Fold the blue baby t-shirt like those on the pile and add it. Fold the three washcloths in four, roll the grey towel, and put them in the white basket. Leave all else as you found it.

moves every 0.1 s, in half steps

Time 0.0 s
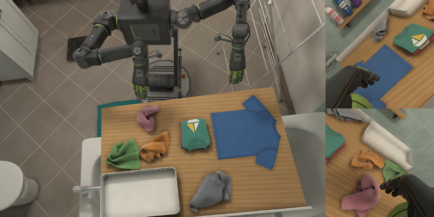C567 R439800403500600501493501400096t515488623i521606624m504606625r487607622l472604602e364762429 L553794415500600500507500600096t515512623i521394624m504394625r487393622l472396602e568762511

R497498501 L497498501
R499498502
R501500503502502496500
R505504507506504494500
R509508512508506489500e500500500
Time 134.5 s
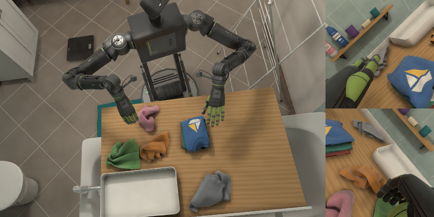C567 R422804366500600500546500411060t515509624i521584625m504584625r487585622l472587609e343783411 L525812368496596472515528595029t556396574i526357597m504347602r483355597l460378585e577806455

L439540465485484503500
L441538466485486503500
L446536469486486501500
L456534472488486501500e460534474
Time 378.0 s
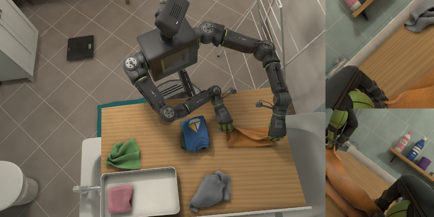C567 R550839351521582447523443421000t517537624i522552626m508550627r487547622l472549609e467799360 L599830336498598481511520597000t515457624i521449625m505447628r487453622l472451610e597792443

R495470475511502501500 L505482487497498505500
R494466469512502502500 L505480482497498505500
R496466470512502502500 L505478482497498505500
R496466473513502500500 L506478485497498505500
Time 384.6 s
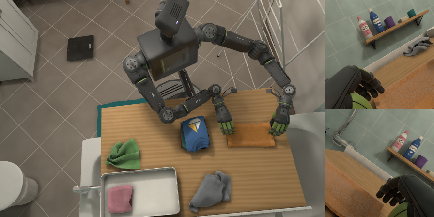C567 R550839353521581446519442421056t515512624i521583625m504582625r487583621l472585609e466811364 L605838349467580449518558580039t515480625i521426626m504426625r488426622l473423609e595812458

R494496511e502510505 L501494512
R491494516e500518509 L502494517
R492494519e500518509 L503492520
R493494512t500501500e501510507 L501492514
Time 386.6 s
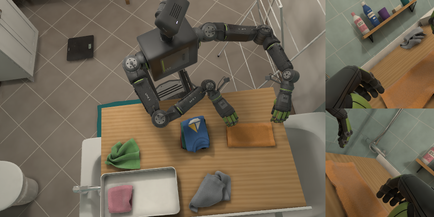C567 R550826363524593471554462424057t515511624i521583625m504582625r487583621l472585609e458802356 L606824363482590461522542588040t515480624i521426626m504426625r488425622l473423609e600797473

R519488481504472509500 L492478507503502495500
R521492477504472509500 L492482507503502495500
R524492477507472508500 L492484507
R524494477507472508500 L492484507502500496500
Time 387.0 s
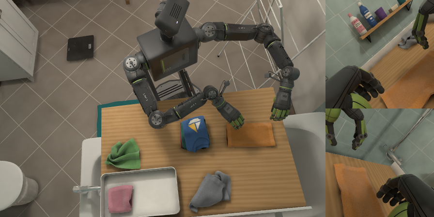C567 R555824358522595480571470437057t515511624i521583625m504582625r487583621l472585609e456798354 L605820364485592464525538589040t515480624i521426626m504426625r488425622l473423609e601795474

R524494477505472507500 L492482507503500495500
R524494477505472507500e504480497 L492482507503502495500
R524496477505472507500e512476499 L492482507503502495500
R526498478504472509500 L492486507503502495500
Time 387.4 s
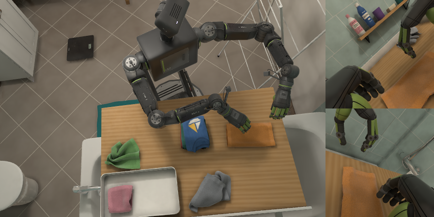C567 R562824353519598490587479455057t515511624i521583625m504582625r487583621l472585609e456794353 L604817366489594467527535590040t515480624i521426626m504426625r488425622l473423609e601794474

R526502478504472509500 L493486505
R527502476502472508500 L493488505
R525508475501472507500 L493492505501502498500
R524512477501472507500e535484519 L493492505
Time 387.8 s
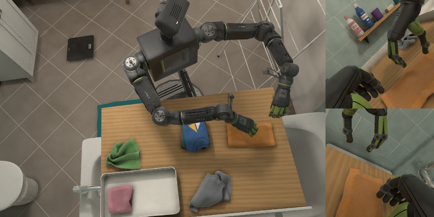C567 R568825347513599496596486474057t515511624i521583625m504582625r487583621l472585609e462791356 L603815367490594468528534590040t515480624i521426626m504426625r488425622l473423609e601793475

R526514478502472508500e548472526 L491492504498502499500
R527510476501472507500e558474536 L493492505
R518508483500478504500e552488535 L495496504500502500500
R507502492e528494520
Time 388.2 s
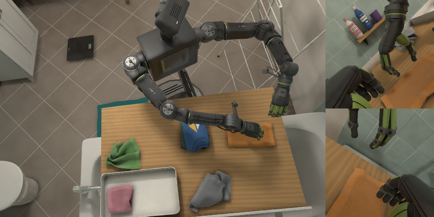C567 R574828343508600500599492493057t515511624i521583625m504582625r487583621l472585609e473786362 L602814368490594467529534589040t515480624i521426626m504426625r488425622l473423609e601792476

R498500499500498500500
hold
hold
hold
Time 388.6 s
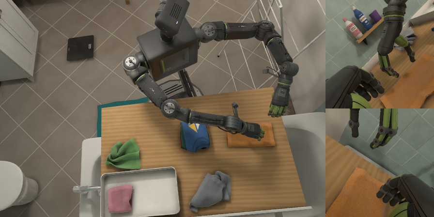C567 R574828342508600500600492494057t515511624i521583625m504582625r487583621l472585609e473786362 L602814368490594467530534589040t515480624i521426626m504426625r488425622l473423609e601792475

hold
L499498502
hold
hold
R488494505500512500500t500505500i500495500m500495500r500495500l500495500e488488489 L498500499
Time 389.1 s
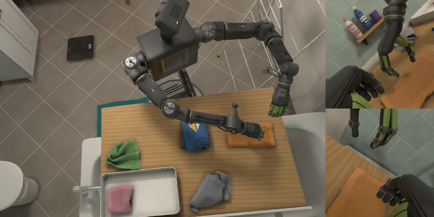C567 R574828343508600500599492493056t515511624i521583625m504582625r487583621l472585609e473786362 L602815368489594467530534589040t515480624i521426626m504426625r488425622l473423609e601792475

R478494511500524500500 L496502498503498499500
R475496514500530500500t500505500i500495500m500495500r500495500l500495500 L495502497
R476496514501530498500t500504500i500495500m500496500r500496500l500496500 L496502495503498499500
R477494513501530498500i500499500m500499500 L499502497503498499500
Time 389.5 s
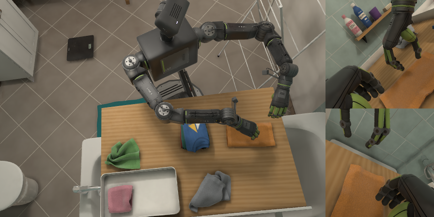C567 R569828345508600498595492471044t515517624i521576625m504576625r487576621l472578609e466783357 L602816367490595469528532590040t515480624i521426626m504426625r488425622l473423609e601793474

R479494514500530500500t501515497i499493499m500496499 L499502497503500499500
R479496514500530500500t500506499i500497500m500498499 L497502496504500497500
R477496513500530500500t501516497i500490499m500494499 L497504496504498497500
R477496513500530500500t499493502i500502501m500501501 L496502498
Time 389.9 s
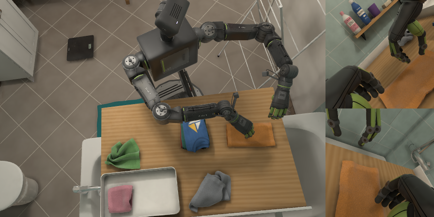C567 R565827348507600496586492450025t516530622i521569624m504572624r487575621l472577609e463780355 L602817366491595471528530591040t515480624i521426626m504426625r488425622l473423609e601793473

R479496514500530500500e504486502 L496502498503498499500
R479498514500530500500e507484504 L496504495
R480498512500528500500t500496500 L495508493504500497500
R483502511502528501500 L495512488506498497500
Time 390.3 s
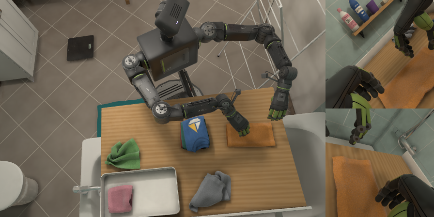C567 R561828350506600494575491434039t515520625i521574625m504574625r487575621l472577609e463778355 L602819365492596474528528592040t515480624i521426626m504426625r488425622l473423609e601794471

R484504509502530501500 L495512484508496498500
R486508509500530500500 L494516481511496497500
R486508509500530500500 L493518480511496497500
R486508509502530501500 L491518479509496496500
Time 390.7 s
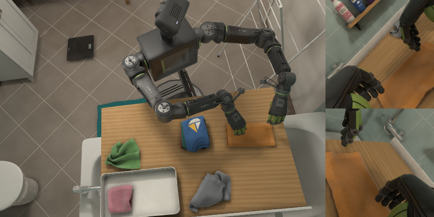C567 R558829352505600494556492417040t515519624i521574625m504574625r487575621l472577609e466778357 L601823360495598481525519595040t515480624i521426626m504426625r488425622l473423609e601795465

R486510509502528501500 L493520480509496496500
R486510506500528500500 L493520480511496497500
R487510507500530500500 L493518480511496497500e496500466
R487510507500530500500 L492518482511498497500e496496470
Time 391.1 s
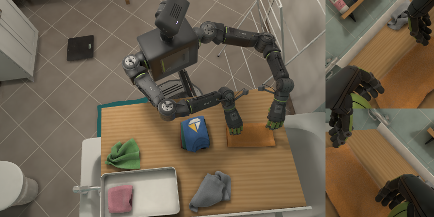C567 R556832353503600493536493407040t515519624i521574625m504574625r487575621l472577609e469779359 L600828356498599490523511597040t515480624i521426626m504426625r488425622l473423609e600795458

R489512508500526500500 L492522485508498498500
R491518504500516500500e514524512 L494524490505498498500e496504486
R494522503e506534506 L496528495e496512491
R495524502e501538503 L496528498
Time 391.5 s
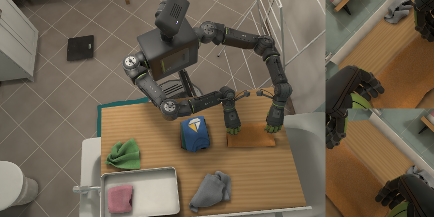C567 R555837354502600493526493404040t515519624i521574625m504574625r487575621l472577609e472784361 L600835354498600493522507597040t515480624i521426626m504426625r488425622l473423609e599796454

R497526501500500500500 L497528501
R497526501 L497528501
R497524501 L497528501
R497514501500500500500 L497516501
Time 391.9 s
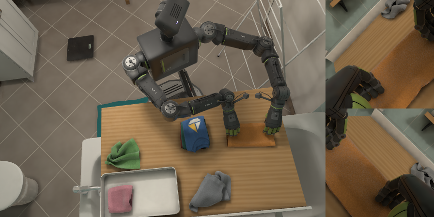C567 R554843354502600493526493404040t515519624i521574625m504574625r487575621l472577609e472789362 L600841354498600493522507597040t515480624i521426626m504426625r488425622l473423609e599799454

hold
R497498501
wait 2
R497500501 L497500501
R497502501 L496502503i501499499
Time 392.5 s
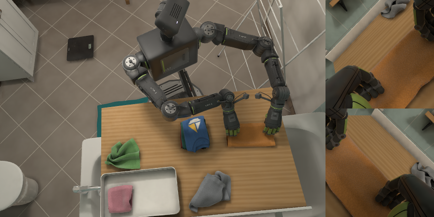C567 R554843354502600493526493404040t515520624i521574625m504574625r487575621l472577609e472790362 L600842354498600493522507597039t515480624i521426626m504426625r488425622l473423609e599799454

hold
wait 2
R497502501i500501500 L497502501
R497504501 L497504501t501501501i500500501
hold
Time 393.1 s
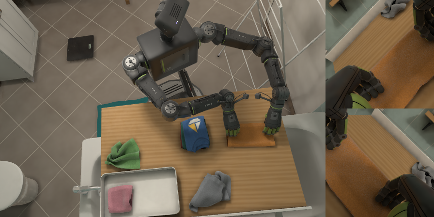C567 R554843354502600493526493404040t515520624i521574625m504574625r487575621l472577609e472790362 L600842354499600493522507597039t515480624i521426625m504426625r488425622l473423609e599800454

hold
Lm499499500
Rt500499501 Li499499500
Rt500504500i500496500m500495500r500495500l500495500 Lt501495500i500505500m500504500r500505500l500505500
R498502499i500495500 L498504499
R499502497t500505500m500495500l500495500 L497504496t500494500i500505500m500505500r500505500l500505500
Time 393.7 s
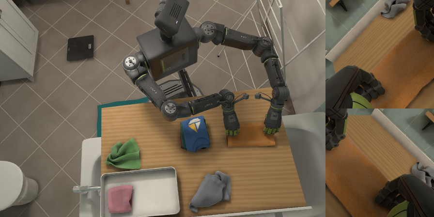C567 R555843353502600493526493404034t515522624i521571625m504571625r487571621l472573609e472790362 L600842354498600493522507597033t515477625i521429626m504429625r488430622l473428609e598800454

R500502496t500505500i500495500m500495500r500496500l500495500 L497504496t500494500i500506500m500505500r500505500l500505500
R498502495i500495500m500495500r500496500l500495500 L497504496t500495500i500506500r500505500l500505500
R498502495t500505500i500495500m500495500r500496500l500495500 L496504495t500494500i500506500m500504501r500505500l500505500
R498502495t500505500i500495500m500495500r500496500l500495500 L496504495t500494499i500507499m500505500r500505500l500505500
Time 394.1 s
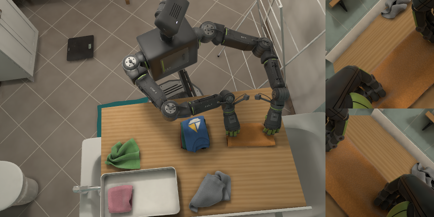C567 R555843352502600493526493404024t515526625i521566625m504566625r487566621l472567609e472790362 L599842352498600493522508597022t515471625i521435626m504434625r488435622l473433609e598800453

R498502495t500505500i500495500m500495500r500496500l500495500 L496504495t500494499i500507499m500505500r500505500l500505500
R499502493t500505500i500494500m500495500r500496500l500495500 L497504494t500494500i500506500m500505500r500505500l500505500
R499502493t500506500i500494500m500494500r500496500l500495500 L497502494t500496500i500505500m500505500r500505500l500505500
R498502495t500507500i500494500m500495500r500496500l501495500 L496502495t500495500i500505500m500505500r500505500l500505500
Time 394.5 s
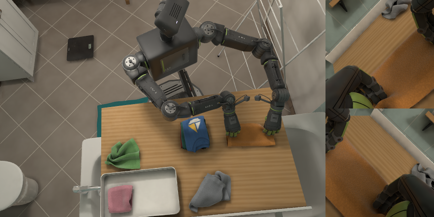C567 R555843351502600493526493404016t515530625i521560626m504561626r487562621l472561609e472790362 L599842351498600493522507597013t515468625i521440626m504439625r488441622l472439609e598800451

R498500495t500507500i500494500m500494500r500496500l501495500 L497502494t500493500i500506500m500505500r500505500l500505500
R499498493t499508499i500493499m500494499r500496500l500495500 L497500494t500498500i500506500m500505500r500506500l500505500
R499498493t499509498i500493499m500494499r500496500l500495500 L496498495t500499499i500507499m500506500r500506500l500505500
R498496495t499504498i500493499m500494499r500496500l500495500 L497498496i500508499m500506500r500506500l500505500
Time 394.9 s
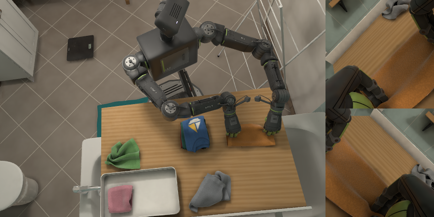C567 R556843349502600493526493404006t516534626i521554626m504555626r487556621l472554609e472790362 L599841350498600493522507597009t515469626i521446626m504445626r488448622l472446609e597800450

Rt499504499i500494499m500494500r500495500l500495500 Li500507498m500507499r500506499l500505500
Ri500493498m500494500r500495500l500496500 Li500506498m500507499l500504500
Rt499504499m500494499r500495500 Lt500493499i499502500m500502499
Rt500513496i499493498m501497498r500494500 Lt501478494i498509497m501505497r500501500
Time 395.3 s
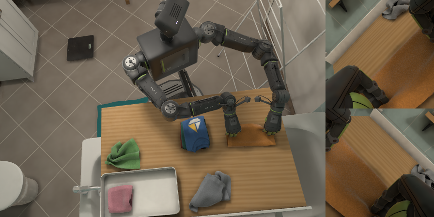C567 R556843349502600493526493404004t516532626i522551626m503550626r487551621l472550609e472789362 L599841349498600493522507597007t515471626i522449626m504448626r488452621l472451609e597800449

Rt502529489i498486494m501494496 Lt503464486i498517493m501509495
Rt504541480i497479490m501491494 Lt505457478i498523488m501512493
Rt505544478i497478489m501489494 Lt505457478i499523488
L498500499i500524488m502512494
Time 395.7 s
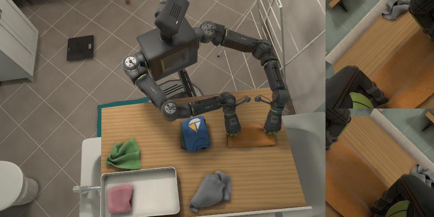C567 R556843349502600493526493404000t516535625i522551626m502548624r487547621l472549609e472790362 L599841349498600493522507597002t515466625i520449626m502450625r488453622l472451609e597800450

Ri497476488
Rt504542478 Lt505458478
hold
Rm503490495
R498492499 L496494498
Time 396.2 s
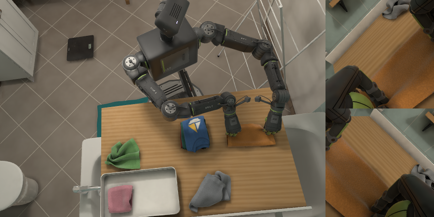C567 R556842349502600493526493404000t516535625i521552626m502548625r487547621l472549609e472789362 L599841349499600493522507597002t516466625i521449626m507449626r488453622l472451609e597800449

R498480495 L497482496
R498470492 L498470492
R498466492 L498464492
R498466495 L498466492
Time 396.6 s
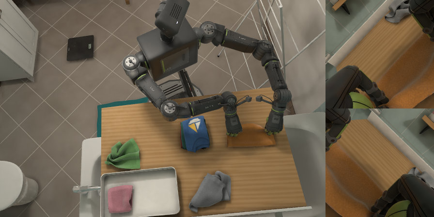C567 R556837347502600493526493404000t516535625i521552626m502548625r487547621l472549609e472787361 L599835348498600493522507597002t516466625i521449626m507449626r488453622l472451609e597798448

R498466495 L498466492
R498474495e500482500 L498474495
R497488496 L499486497
hold
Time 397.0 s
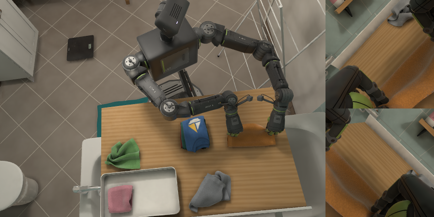C567 R556833346502600493526493404000t516535625i521552626m502548625r487547621l472549609e471784361 L599832346498600493522507597002t516466625i521449626m507449626r488453622l472451609e597796446

L497496501
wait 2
R497486489498500499500 L497486489498498499500
R496474478496498500500 L498474478496498500500
R496468470494498499500 L497470471495498502500
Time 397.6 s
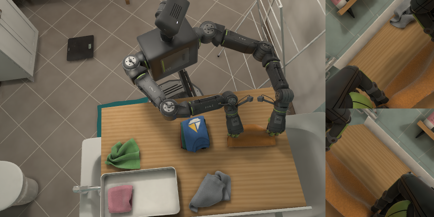C567 R556830343502600492527491404000t516535625i521552626m502548625r487547621l472549609e471782360 L599829344498600492521509597002t516466625i521449626m507449626r488453622l472451609e597796444

R496470473495500497500 L497470471495496502500
R496470473495500497500 L498470474496496500500
R496470473495498497500 L498470474494496499500
R496470473495498497500 L501470473494496499500
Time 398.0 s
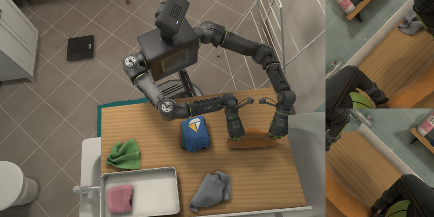C567 R556825338503599488527488405000t516536625i521552626m502548625r487547621l472549609e469780359 L599824338498599488518512598002t516466625i521449626m507449626r488453622l472451609e595794439

R495472475496498500500 L498472474496498500500
R497482485 L499482486497498501500
R497492496498500499500 L497492496
hold
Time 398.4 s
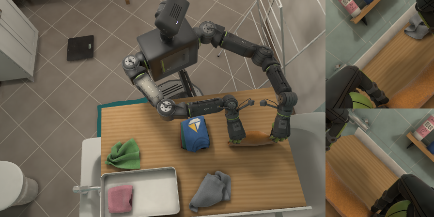C567 R556821333504599486528485405000t516536625i521552626m502548625r487547621l472549609e469778359 L600820333498599485516515598002t516466625i521449626m507449626r488453622l472451609e594792435

Lm498513493
L496498503
hold
hold
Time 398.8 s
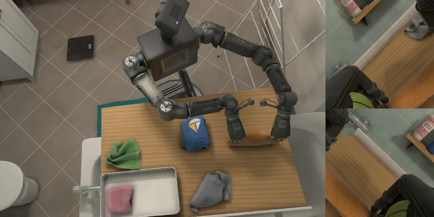C567 R556821333504599485528485405000t516536625i521552626m502548625r487547621l472549609e469778359 L600819334498599485516515598001t515465625i521449626m502450626r488453622l472451609e594793436

Lt505458478i497525487
hold
R497498501
R496506503 L496504503e501498503
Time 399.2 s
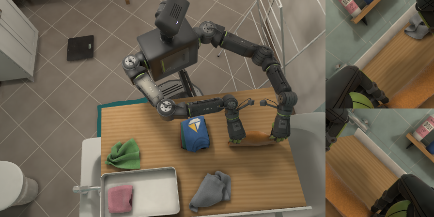C567 R556821333504599485528485405000t516536625i521552626m502548625r487547621l472549609e469778359 L600820334498599485516515598001t515465625i521449626m502451625r488453622l472451609e594793436

R496518507 L496516507
R497524510 L497524510
R498526512e504508502 L498526512
R496524516 L495522518
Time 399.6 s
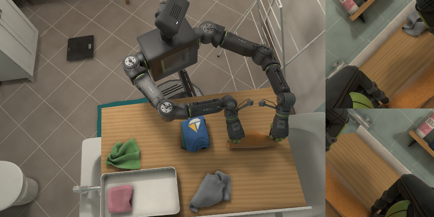C567 R556826335504599485528485405000t516536625i521552626m502548625r487547621l472549609e469780359 L600825335498599485516515598001t515465625i521449626m502451625r488453622l472451609e595794438

R495520522 L495518522
R495516527 L495516527
R496514529 L496514529
R495514531 L495514531
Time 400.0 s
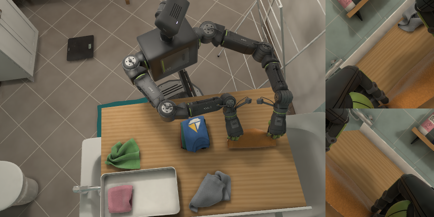C567 R555830340504599485528485405000t516536625i521552626m502548625r487547621l472549609e469782359 L599829341498599485516515598001t515465625i521449626m502451625r488453622l472451609e597796444

R495516531 L495516531
R495518531502500501500 L495516531
R495520531 L495518531
R495522531502500501500 L496520529502500501500
